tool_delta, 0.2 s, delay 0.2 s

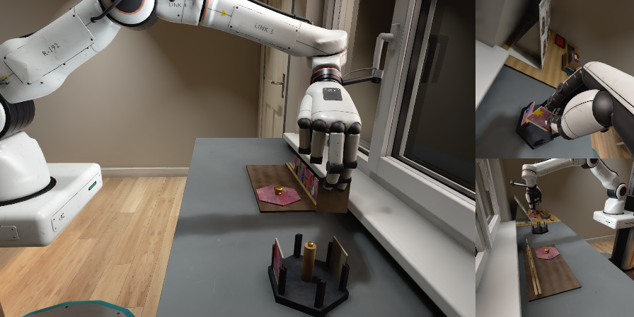R 196 218 529, 0 100 -7, -14 -7 -99, 0, tips 22 57 176, 33 76 178, 9 77 178, -14 61 79, -31 60 72. Base. Camera 1145, 1 32 95, 100 -2 0

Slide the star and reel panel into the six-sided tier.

R487511514498497528500t501511496i498494497m499495497r500500500l501499500 B500500500
